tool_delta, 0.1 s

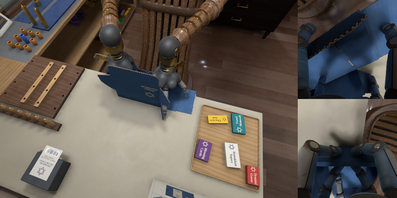R -137 708 495, 4 100 -1, 88 -3 48, 39, tips 0 -33 173, 29 -3 172, 0 26 171, -26 0 171. L 67 737 426, -1 99 -16, 100 0 -5, 195, tips 0 111 178, 109 0 179, 1 -111 178, -110 1 179. Base. Camera 1555, -1 88 48, 100 2 0

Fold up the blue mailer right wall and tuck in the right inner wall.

R503496515503503500518t500494503i508504504m502514506r485497506 L504501516500501499493t500488504i494498502m506523507r499496500 B500500500
